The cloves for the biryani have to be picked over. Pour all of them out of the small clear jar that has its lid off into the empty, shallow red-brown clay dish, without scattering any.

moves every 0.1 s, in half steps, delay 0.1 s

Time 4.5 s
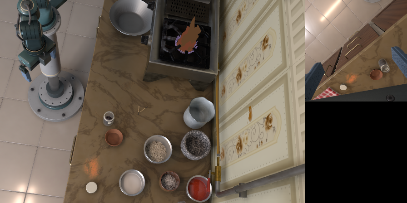C565 R453762388500600500558500582110

hold
R508508499498498501500
R522520500496494501500
R545542499495488504500
R568564499493480509500
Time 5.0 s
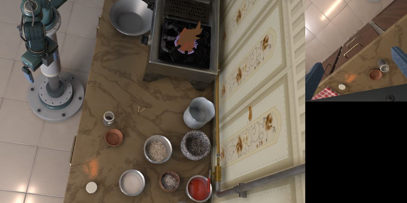C565 R457766388499600498555502584110

R587582498489474515500
R594590497487470520500
R597594496485464527500
R597594494485462532500
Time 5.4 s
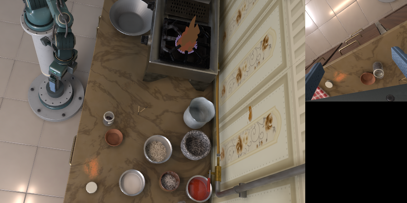C565 R473780387489599490539513591110

R594592493482458535500
R590588493481458538500
R583582493481456540500
R574576492484456541462
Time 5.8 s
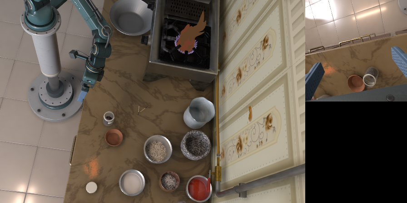C565 R493800386468590470502532595110

R567568491484456541500
R560562489482456542500
R556556489482456542500
R549552489484456541500
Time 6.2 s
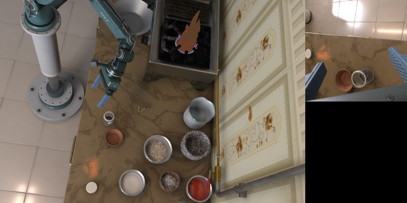C565 R505813384457574449464538585080

R545546489485456543500
R539542491485456543500
R535538490482456542500
R532534489482456542500
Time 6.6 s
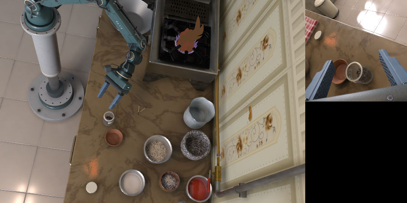C565 R512821382456558431435532569072

R528530489482458542500
R524526490483458543500
R518522491484460541500
R513518490485462538500
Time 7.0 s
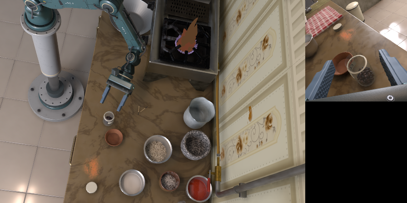C565 R518827380466534412409514540072

R510512492486468529500
R507508495489478521500
R504504499494488513500
hold
